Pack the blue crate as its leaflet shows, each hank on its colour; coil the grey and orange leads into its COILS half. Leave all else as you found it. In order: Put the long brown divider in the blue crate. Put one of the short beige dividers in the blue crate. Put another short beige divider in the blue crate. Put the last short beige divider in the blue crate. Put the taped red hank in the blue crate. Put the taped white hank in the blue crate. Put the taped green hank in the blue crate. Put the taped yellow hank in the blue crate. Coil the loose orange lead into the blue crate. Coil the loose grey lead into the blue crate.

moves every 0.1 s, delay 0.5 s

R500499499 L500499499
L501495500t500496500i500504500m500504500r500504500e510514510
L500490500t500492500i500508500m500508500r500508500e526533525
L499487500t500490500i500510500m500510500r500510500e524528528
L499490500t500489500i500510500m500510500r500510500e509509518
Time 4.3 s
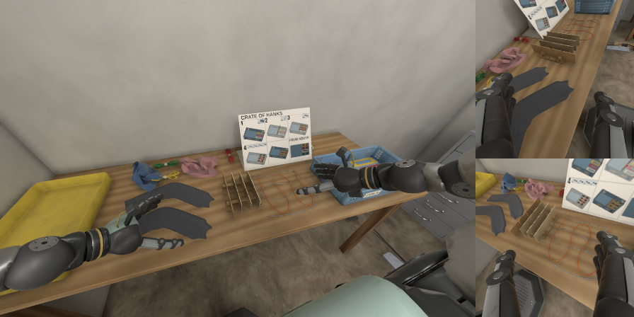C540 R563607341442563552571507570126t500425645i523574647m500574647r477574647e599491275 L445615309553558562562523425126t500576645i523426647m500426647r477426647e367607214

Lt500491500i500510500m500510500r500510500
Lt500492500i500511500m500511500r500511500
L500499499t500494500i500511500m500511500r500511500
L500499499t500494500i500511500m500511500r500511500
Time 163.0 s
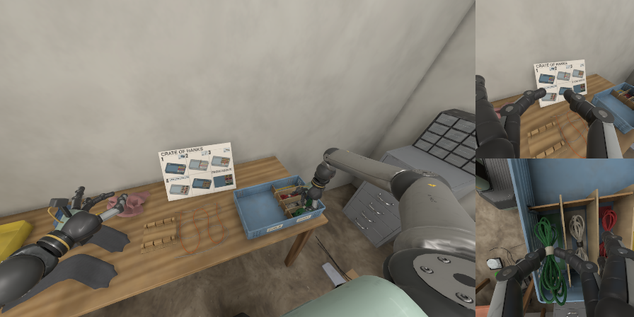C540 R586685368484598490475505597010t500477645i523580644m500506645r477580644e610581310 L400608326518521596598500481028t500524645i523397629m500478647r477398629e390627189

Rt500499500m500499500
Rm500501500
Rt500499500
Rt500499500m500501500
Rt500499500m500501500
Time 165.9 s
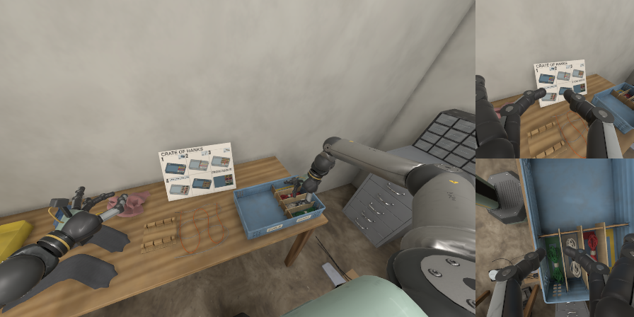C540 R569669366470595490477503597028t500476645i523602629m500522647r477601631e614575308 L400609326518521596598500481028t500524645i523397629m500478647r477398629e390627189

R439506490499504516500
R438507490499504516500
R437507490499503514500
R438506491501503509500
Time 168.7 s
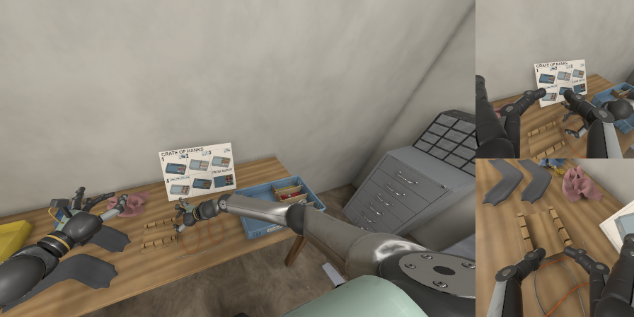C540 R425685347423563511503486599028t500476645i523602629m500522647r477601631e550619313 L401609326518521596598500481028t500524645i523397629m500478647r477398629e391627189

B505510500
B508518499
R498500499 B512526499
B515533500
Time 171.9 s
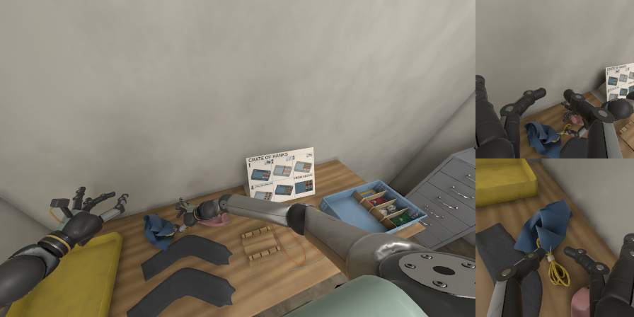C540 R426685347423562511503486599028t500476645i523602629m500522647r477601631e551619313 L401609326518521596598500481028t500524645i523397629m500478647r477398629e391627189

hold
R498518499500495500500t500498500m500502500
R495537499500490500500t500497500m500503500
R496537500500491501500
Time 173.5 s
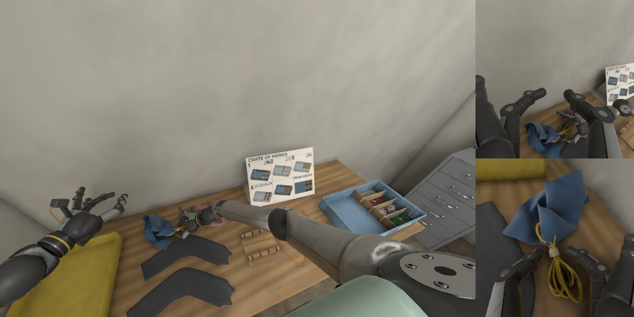C540 R423704347421561501491487599033t500474645i523602629m500525647r477601631e534620310 L401609326518521596598500481028t500524645i523397629m500478647r477398629e390627190

Rm500495500
Rt500505500
Rt500505500m500496500
Rt500505500m500495500
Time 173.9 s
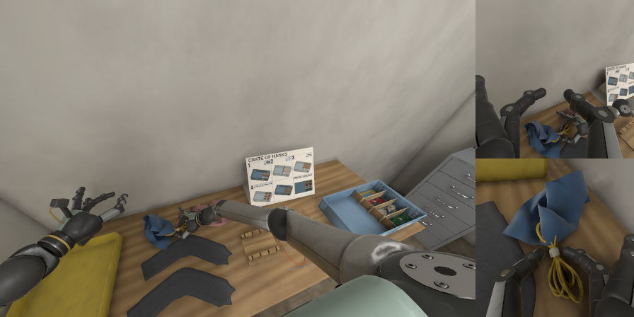C540 R423704347421561501491487599027t500475645i523602629m500521646r477600631e534620310 L401609326518521596598500481028t500524645i523397629m500478647r477398629e390627190

Rt500505500m500495500
Rt500505500m500495500
Rt500506500m500495500
Rt500504499m500495498r500502498
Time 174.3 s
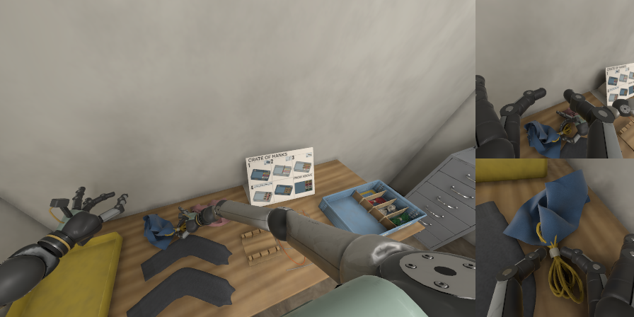C540 R423704347421561501491487599020t500478645i523602629m500516646r477600631e534620310 L401609326518521596598500481028t500524645i523397629m500478647r477398629e390627190

Rt500508496i500495504m500488494r500499500
Rt500513494i500494505m500482490r500496503
Ri500494505r500494505
R503499500t500513495i500494505m500484493r500495504
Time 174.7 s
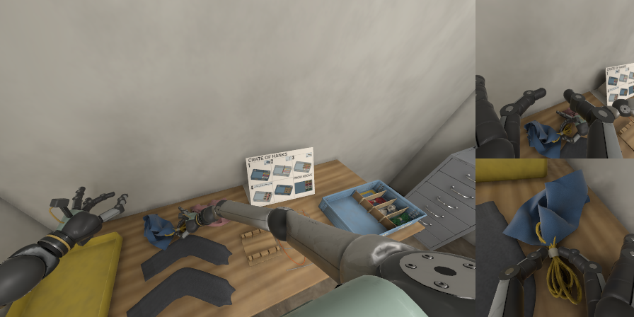C540 R423704347421561501491487599014t500481646i523602629m500512647r477600631e534620310 L401609326518521596598500481028t500524645i523397629m500478647r477398629e390627190

R503483500i500494505r500497502
R503465500i500493505r500497502e523492513
R508456499500499500500t500509497i500493504m500489496
R516460497499498501500t500505498i500496503m500494498r500497502
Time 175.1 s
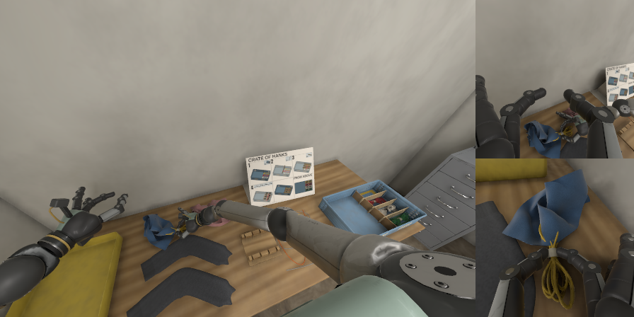C540 R423704347421561501491487599009t500482645i523598633m500509645r477595636e534620310 L401609326518521596598500481028t500524645i523397629m500478647r477398629e391627190

R533466496497494503500t500506498i500495503m500493497
R549472495495491505500t500507498i500495503m500490496
R558475495495489506500t500509497i500498501m500488495
R560476494494488507500t500510496i500498501m500486494e549484504
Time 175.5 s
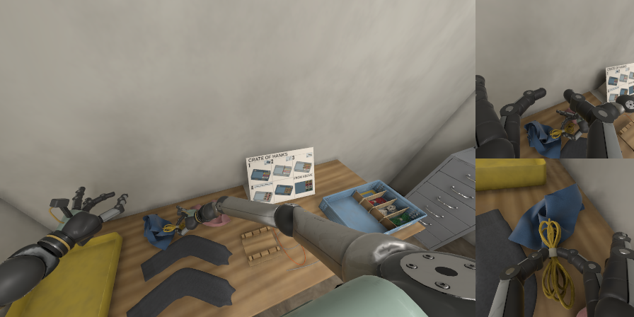C540 R424695347422562502491486599009t500483644i523591639m500509646r477590639e541619312 L401609326518521596598500481028t500524645i523397629m500478647r477398629e391627189

R563476495494488507500t500511496i500498501m500485493e546480504
R564478496494489506500t500512495m500483492e542479502
R567480500494489506500i500498501
R571483505494488506500t500513495i500498501
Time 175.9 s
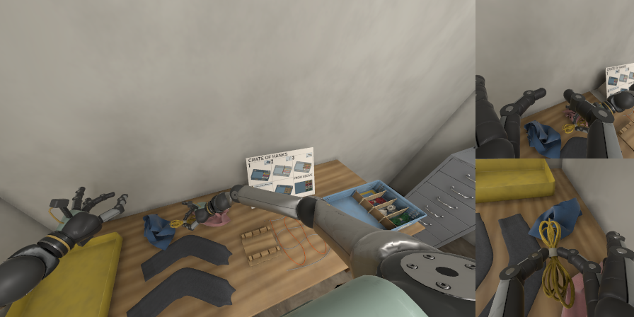C540 R440681345419558492483490598010t500483645i523585642m500510646r477588641e559615316 L401609326518521596598500481028t500524645i523397629m500478647r477398629e391627189

R571486509496490504500r500499500
R567489511500492501500
R560491512507495495500
R553493511513497490500t500512495i500499500r500496502
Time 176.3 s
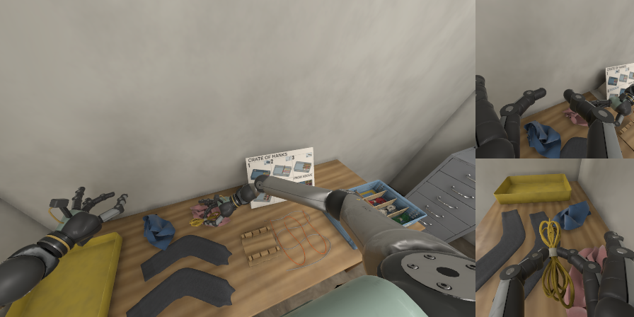C540 R466672343417550474468496595009t500483645i523583643m500509646r477588641e580608316 L401609326518521596598500481028t500524645i523397629m500478647r477398629e390627189

R550495511515498488500e528471494
R552495513516498488500t500508497i500498501m500488495r500495503
R553496515516498488500t500505498i500497501m500493497r500496502
R555498516516499488500i500498501r500498501
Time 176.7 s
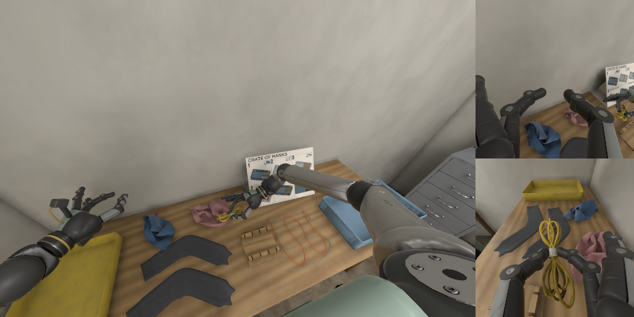C540 R496666346420547463457497590008t500483644i523582644m500509646r477586641e592597316 L401609326518521596598500481028t500524645i523397629m500478647r477398629e390627189

R556500517515499488500
R558500519516499487500i500501499m500493497
R557500519516499487500t500506498m500492497
R558501520516499487500m500493497r500499500
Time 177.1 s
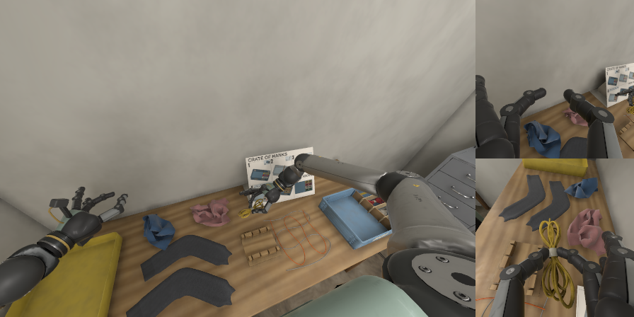C540 R518664352431567474452484586009t500483645i523580644m500510646r477582644e606585313 L401609326518521596598500481028t500524645i523397629m500478647r477398629e390627189

R558501520516499488500m500492497
R558501520516499488500
R559501520516499487500t500507498i500499501m500491497r500499500
R559501520516499487500t500506498
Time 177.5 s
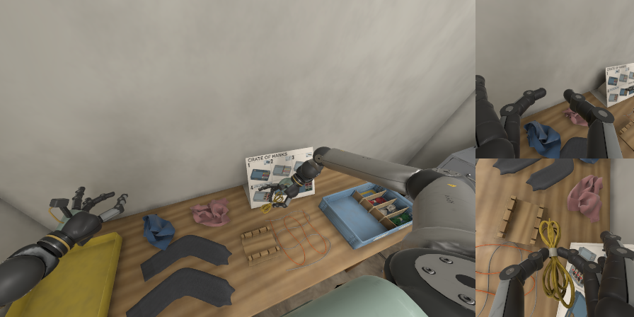C540 R544665361445583491447474581010t500483645i523579645m500510646r477580644e615577306 L400609326518521596598500481028t500524645i523397629m500478647r477398629e390627189

R559502520516499487500t500508498m500490496
R554501519515499488500t500509497m500488495
R534500511510500493500t500508497i500499500m500490495r500499500
Rt500509497m500488495
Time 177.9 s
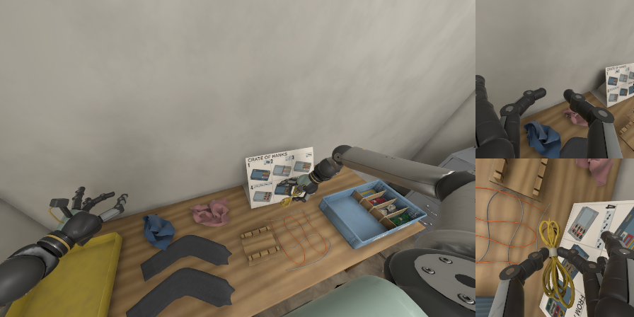C540 R569666370461591511440466572010t500483645i523579644m500510646r477579644e622571299 L400609326518521596598500481028t500524645i523397629m500478647r477398629e390627189

Rt500507497m500490496
Rt500505498m500493497r500501500
Ri500502499r500502500
hold
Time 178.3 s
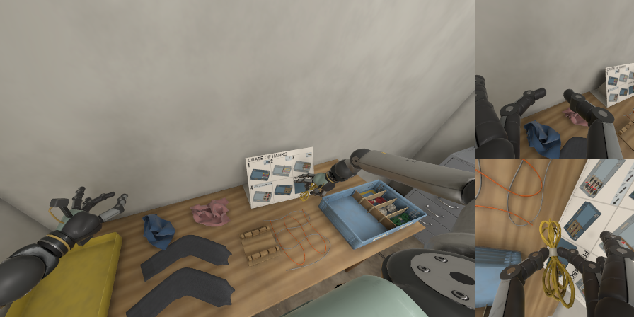C540 R594667379477592530432462563009t500483645i523578645m500510646r477578645e627567292 L400609326518521596598500481028t500524645i523397629m500478647r477398629e390627189

Rt500506498r500501500
R498498498
R498498498
hold
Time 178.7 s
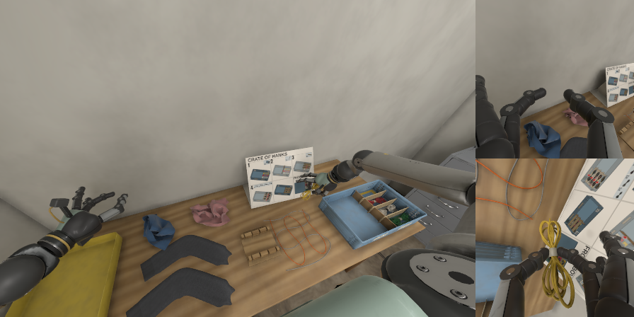C540 R595667379478592532432462563010t500483645i523577645m500510646r477578645e628567291 L400609326518521596598500481028t500524645i523397629m500478647r477398629e390627189

hold
B500498500
B499492500
B497483500
B495474501
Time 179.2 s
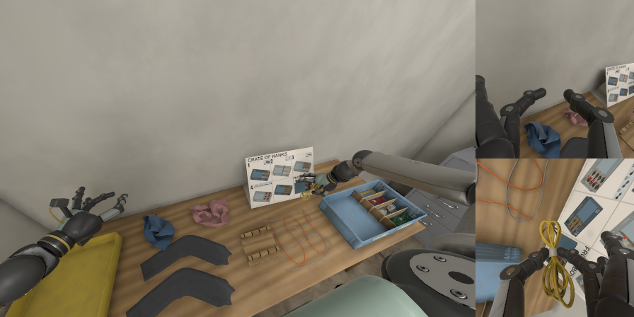C540 R594667379478592532432462563010t500483645i523579644m500510646r477580644e628567291 L400609326518521596598500481028t500524645i523397629m500478647r477398629e390627189

B494466501
B493459501
B492452501
B492447501
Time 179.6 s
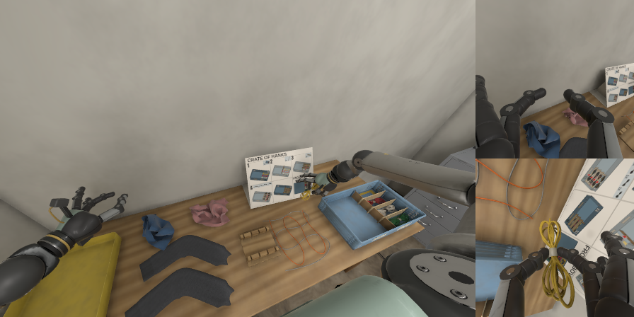C540 R595667379478592532432462563010t500483645i523579644m500510646r477580644e628567291 L401609326518521596598500481028t500524645i523397629m500478647r477398629e390627189

B491442501
B490438501
B489435501
B489434501
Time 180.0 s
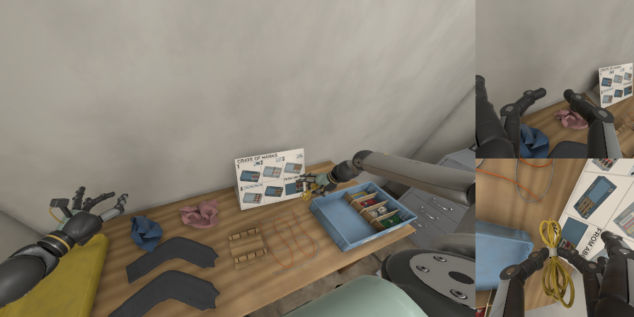C540 R595667379478592532432462563010t500483645i523579644m500510646r477580644e626567290 L401609326518521596598500481028t500524645i523397629m500478647r477398629e388627189

B489435501
B490437501
B490439502
B491443502
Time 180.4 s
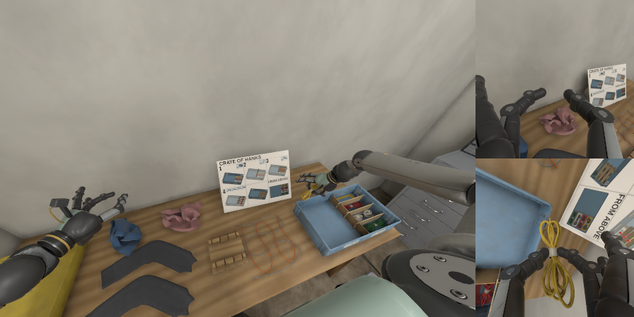C540 R595667379478592532432462563010t500483645i523579644m500510646r477580644e625567290 L401609326518521596598500481028t500524645i523397629m500478647r477398629e387627189

B491448501
B492453500
B493460501
B495468501
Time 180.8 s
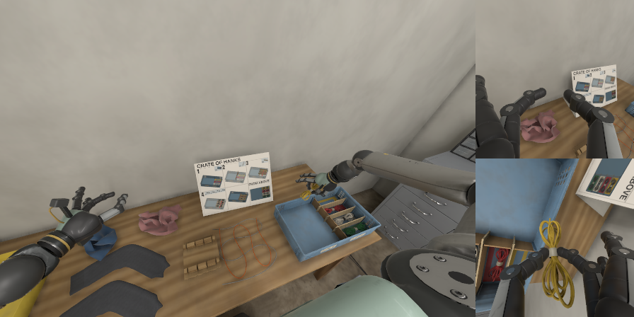C540 R594667379478592532432462563010t500483645i523579644m500510646r477580644e624567290 L400609326518521596598501481028t500524645i523397629m500478647r477398629e386627189

B496476500
B498485500
B499493500
hold
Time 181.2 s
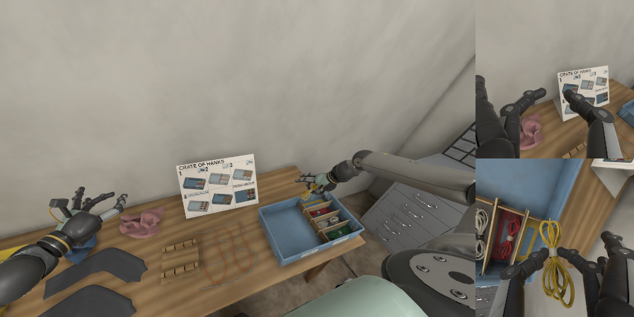C540 R594667379477592532432462563010t500483645i523579644m500510646r477580644e625567290 L400609326518521596598501481028t500524645i523397629m500478647r477398629e387627189

hold
hold
hold
hold
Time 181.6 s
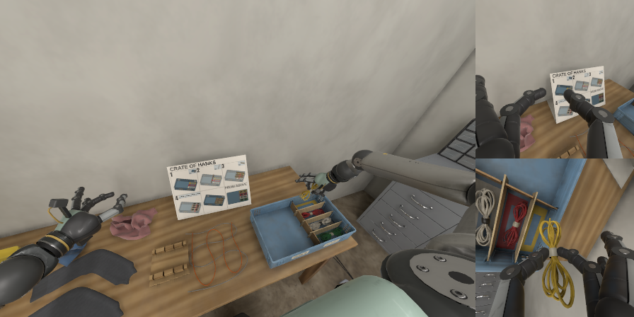C540 R593668379477592532432462563010t500483645i523579644m500510646r477580644e626567290 L399609326518521596598501481028t500524645i523397629m500478647r477398629e388627189

hold
hold
hold
R501508498500501500500
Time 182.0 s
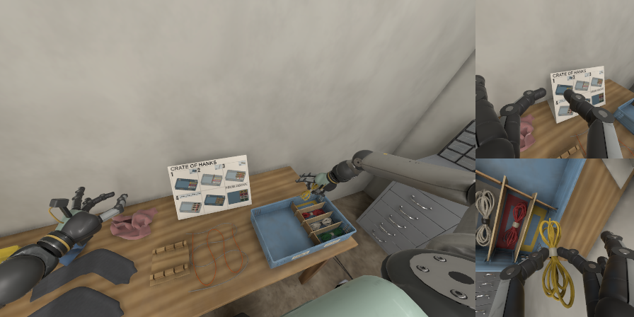C540 R594667379478592532432462563010t500483645i523579644m500510646r477580644e628567291 L400609326518521596598500481028t500524645i523397629m500478647r477398629e390627189

R504519498500502500500
R503523499
R502522499
R500522498
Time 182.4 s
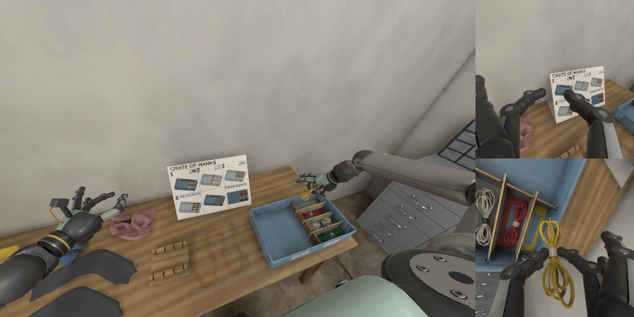C540 R594667379478592532432462563010t500483645i523579644m500510646r477580644e628567291 L400609326518521596598500481028t500524645i523397629m500478647r477398629e390627189

R500521498
R499519499
R500517499
R500515499
